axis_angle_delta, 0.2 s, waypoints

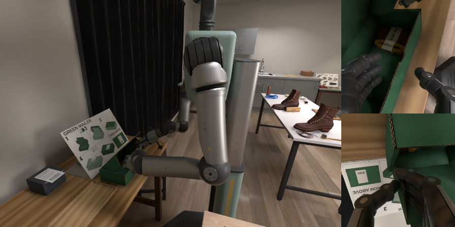R 409 -115 118, 84 7 -53, -2 99 11, 0, tips 0 -5 143, 23 3 144, 0 11 147, -23 11 147. L 391 38 76, 34 -65 -68, -93 -11 -36, 57, tips 0 38 145, 23 -37 147, 0 -37 147, -23 -37 147. Base. Camera 115 808 688, 9 -93 -36, -99 -11 1

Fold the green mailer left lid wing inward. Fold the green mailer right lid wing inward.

right position: 0.1 -0.1 -0.1; rotation: 0.66 0.48 -0.58 0.2; thumb: 0.0 0.5 -0.2; index: 0.0 0.1 0.1; middle: 0.0 -1.0 -0.3; ring: 0.0 -0.8 -0.3
left position: -0.4 0.3 2.1; rotation: 0.59 -0.67 -0.45 6.7; gripper: 5.8; thumb: 0.0 0.0 0.0; index: 0.0 0.0 0.0; middle: 0.0 0.0 0.0; ring: 0.0 -0.1 0.0
base: 0.0 0.0 0.0
